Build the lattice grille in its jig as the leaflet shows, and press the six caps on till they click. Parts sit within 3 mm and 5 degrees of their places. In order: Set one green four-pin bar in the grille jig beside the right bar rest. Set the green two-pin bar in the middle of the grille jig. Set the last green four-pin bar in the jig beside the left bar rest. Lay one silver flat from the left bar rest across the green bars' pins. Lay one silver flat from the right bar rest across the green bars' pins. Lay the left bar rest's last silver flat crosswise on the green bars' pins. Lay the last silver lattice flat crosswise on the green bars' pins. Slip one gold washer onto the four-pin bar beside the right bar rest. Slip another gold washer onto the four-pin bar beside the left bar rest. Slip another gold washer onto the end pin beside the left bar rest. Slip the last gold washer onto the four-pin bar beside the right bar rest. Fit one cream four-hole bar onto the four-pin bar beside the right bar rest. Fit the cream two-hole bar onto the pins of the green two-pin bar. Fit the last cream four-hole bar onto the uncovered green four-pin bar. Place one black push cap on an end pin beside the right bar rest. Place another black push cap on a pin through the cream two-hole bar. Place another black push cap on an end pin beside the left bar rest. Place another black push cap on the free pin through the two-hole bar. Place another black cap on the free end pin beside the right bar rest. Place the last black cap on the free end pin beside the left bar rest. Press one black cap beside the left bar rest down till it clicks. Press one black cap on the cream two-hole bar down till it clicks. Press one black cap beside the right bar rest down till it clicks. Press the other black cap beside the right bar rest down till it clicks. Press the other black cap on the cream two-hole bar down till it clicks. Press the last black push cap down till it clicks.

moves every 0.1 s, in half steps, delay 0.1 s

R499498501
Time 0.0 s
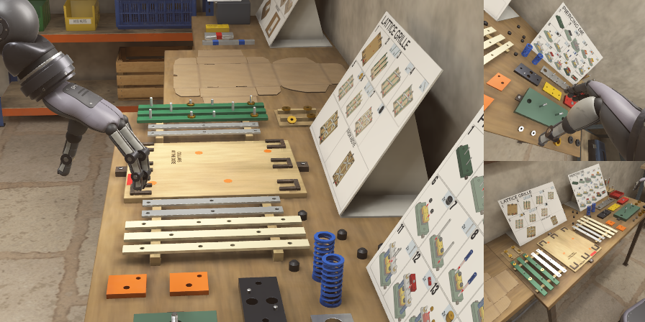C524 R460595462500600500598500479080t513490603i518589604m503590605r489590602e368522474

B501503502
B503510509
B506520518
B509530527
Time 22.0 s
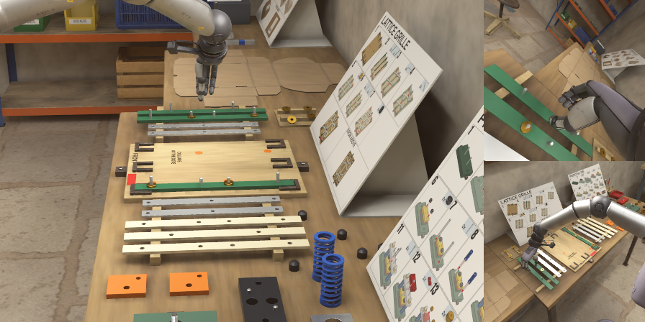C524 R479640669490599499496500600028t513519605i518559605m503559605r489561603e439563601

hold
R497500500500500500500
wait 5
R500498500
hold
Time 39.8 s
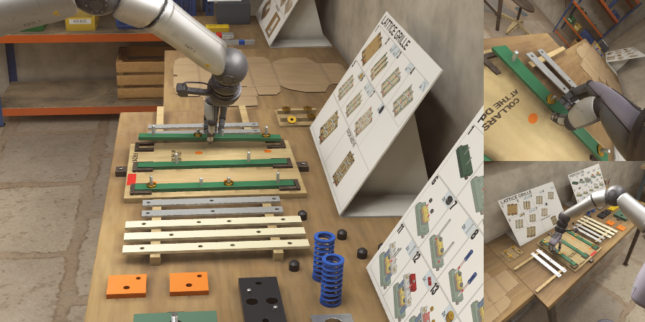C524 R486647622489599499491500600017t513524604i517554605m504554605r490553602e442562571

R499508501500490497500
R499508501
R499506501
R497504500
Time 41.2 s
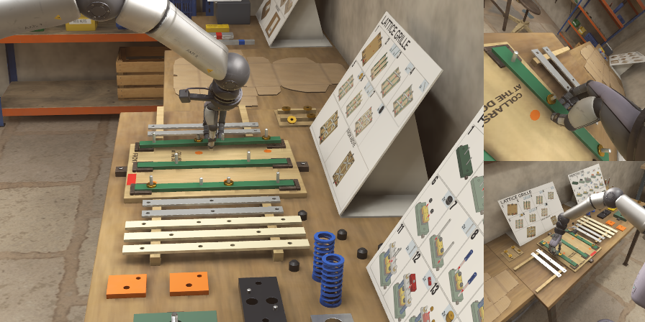C524 R486650622491600498485500599017t513524604i517554605m502554606r489553602e443564572

hold
R496494501r501497499
R499498501
R499502501
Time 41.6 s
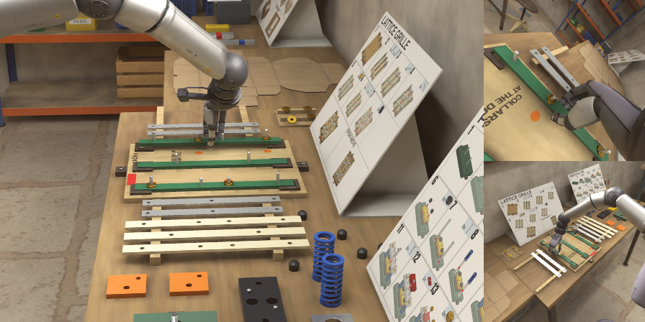C524 R486649622490600499488500599017t513524604i517554605m502554606r489553602e442564571

hold
hold
hold
hold
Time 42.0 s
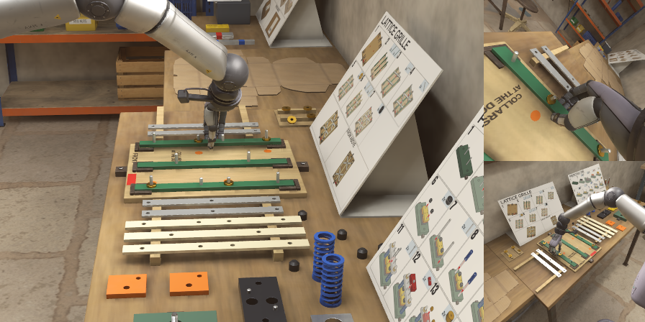C524 R486650622490600499488500599017t513524604i517554605m502553606r490553602e442564571

hold
hold
hold
R496498501500500497500
R496500501t500514496i500492498m501497499r500498499
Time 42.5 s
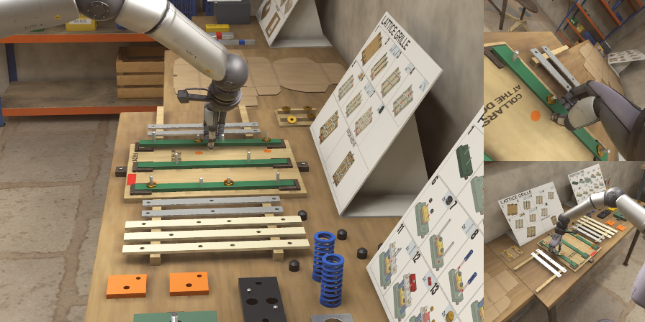C524 R486650622490600499488500599017t513524604i517554605m502553606r490553602e442564571

R496500501500498497500t500505499i500497500m500499500r500499500
Rt500499500i500501500m500501500r500501500
Rt500498500i500502500m500503500r500502500
Rt500498499i500504499m500504500r500504500
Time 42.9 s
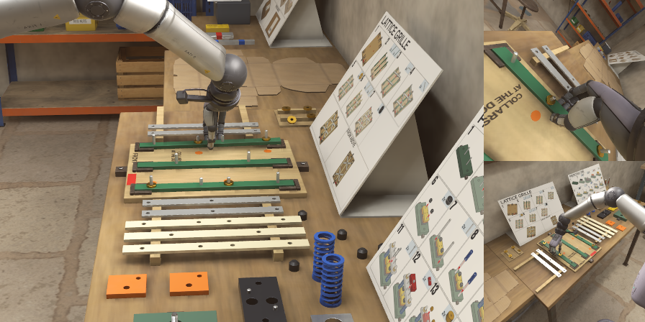C524 R486650622492600499488500599019t513522605i517554606m502553605r490553602e442564571

Rt500497500i500505500m500505501r500505500
Rt500497500i500503500m500505501
R499500501t500498500
Rm499504501
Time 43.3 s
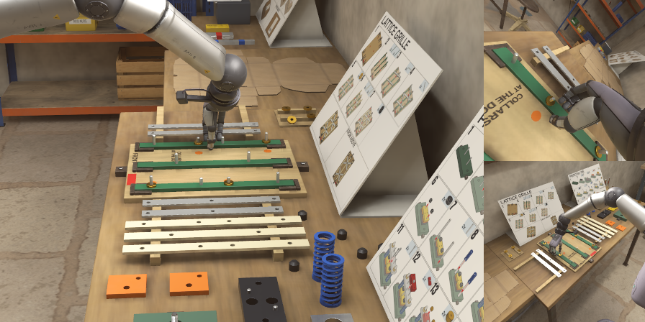C524 R485650622492600499487500599026t512519604i517559605m503557605r490558602e442564571

R497500508m499504501
R496500514
R496500514m500504501
hold
Rt500502500m500504501
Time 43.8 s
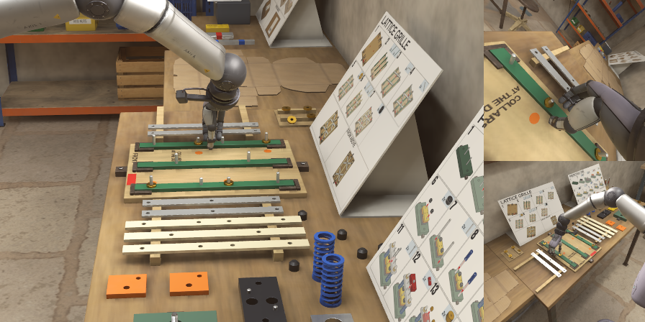C524 R485650624492600499487500599029t512517604i517559605m502558605r490559602e442564572

hold
hold
R498486504t500504500
R498470507
R496444517500502500500t501504499m500501500
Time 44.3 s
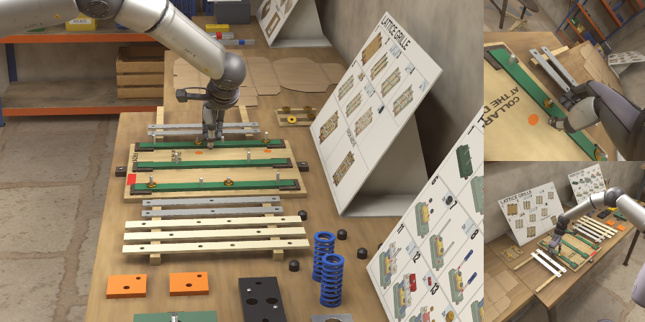C524 R485649624492600499487500599030t512517605i517559605m502562606r490559602e442564572

R491428535500504500500
R483436571499510501500t500499500m501498499r500501500
R479454605500512503500i500501500
R476480618500514503500
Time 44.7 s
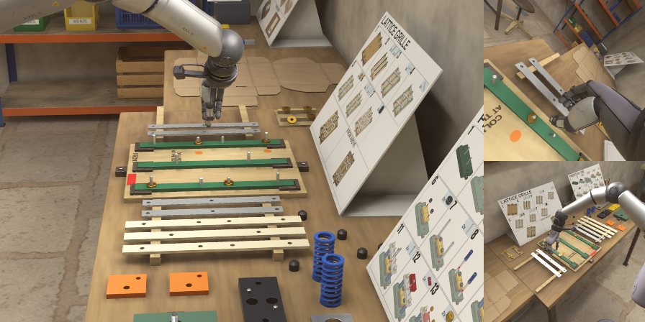C524 R484639631491600499491500600027t513520604i517559605m503561605r490559602e441557574

R480496607500512503500i501501500
R485512573
R492522539
R495520515
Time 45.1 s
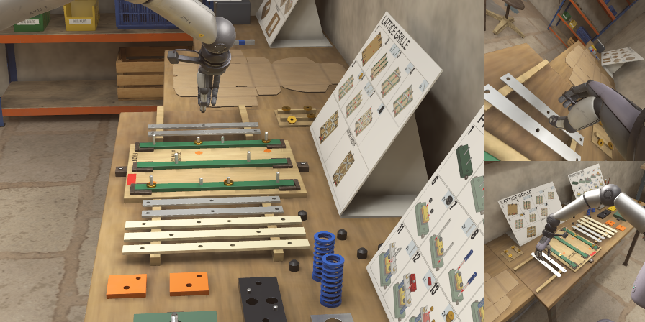C524 R481639647490599499497501600028t513519604i518560605m503560605r490560602e440557584

hold
hold
hold
hold
hold
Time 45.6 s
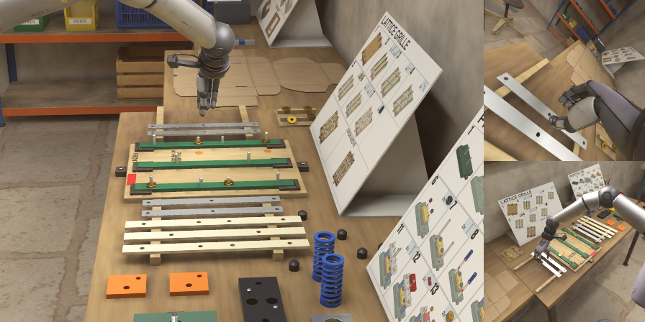C524 R481641648490599499497500600028t513519604i518560605m503560605r490560602e441558586

hold
R499508501
R499520501500502500500e504510507
R499536501e505520509
R499546501
R497544500
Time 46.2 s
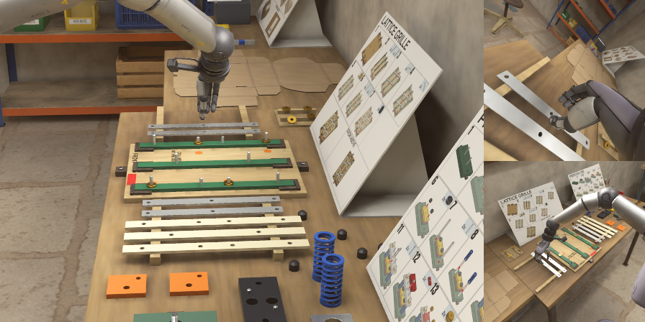C524 R481644648489599500497500600028t513519604i518560605m503560605r490560602e441560586

R497532500
R497518500
hold
hold
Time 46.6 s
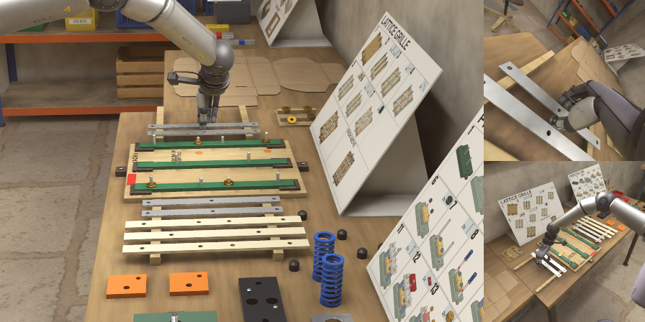C524 R481650648489599499498500600028t513519604i518560605m503560605r490560602e442564587

Rt500504500i500496500m500496500r500497500
R499498501t500505500i500495500m500495500r500496500
Rm500495500r500496500
Rt500504500i500495500m500495500r500496500
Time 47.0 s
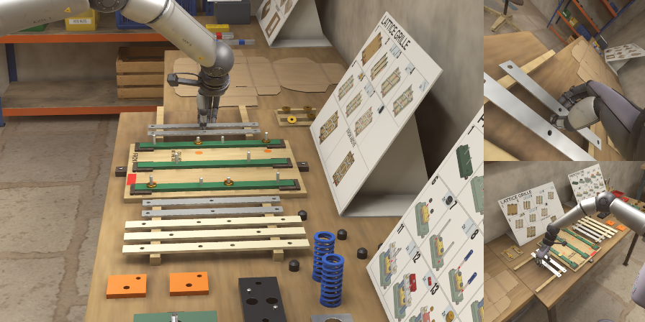C524 R481651648489599500498500600023t513522604i518557605m503557605r490558602e442564587

Rt500504500i500495500m500495500r500496500
Rt500499500i500495500m501500500r500496500
Rt500504499i500498499m500499499r499500500
Rt501512496i499496498m500497498r500499500
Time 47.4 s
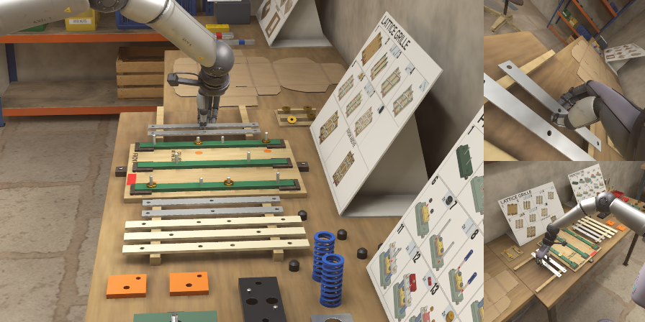C524 R481651648489599500498500600018t513522605i518552606m503554606r490554602e442564587

Rt502520494i499492497m500494498r500498499
Rt502520493i499490497
Rr500497499
Rm500494498
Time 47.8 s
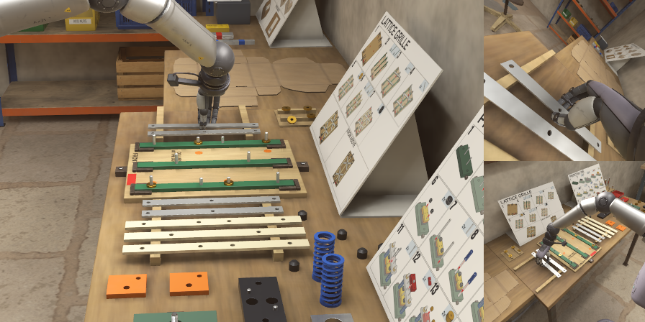C524 R481651648489599499497500600015t513525604i517553605m503553605r490554602e442564587

Ri500489496
hold
hold
R499486501
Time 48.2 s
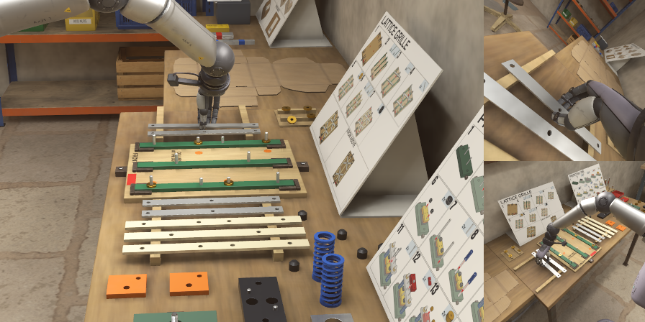C524 R481651648489599500497500600015t513525604i518552605m503553605r489554602e442564587

R499470499
R505448488501508499500
R512432471501518499500
R527432441500538500500
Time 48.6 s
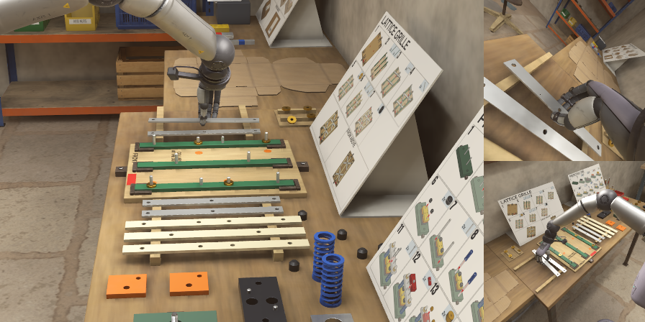C524 R482646647490599500500500600015t514525604i518553605m503553605r489553602e442562586

R542444412499556499500t500518494
R552466390499570499500
R556482380499576499500
R558492376500578500500
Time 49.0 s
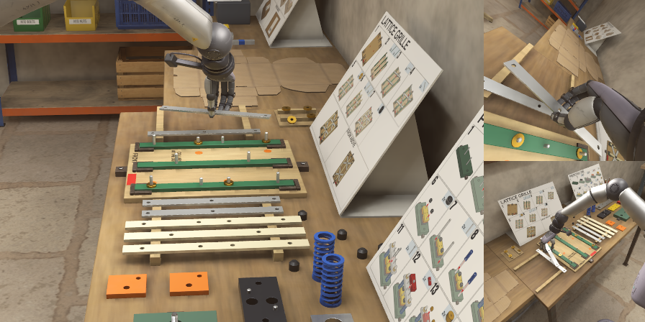C524 R489638633491600503531500595015t513525604i518553605m503553605r489553602e439552577

R559496377499578499500
R559498377499578499500
R556500383499576499500
R547510399499566499500
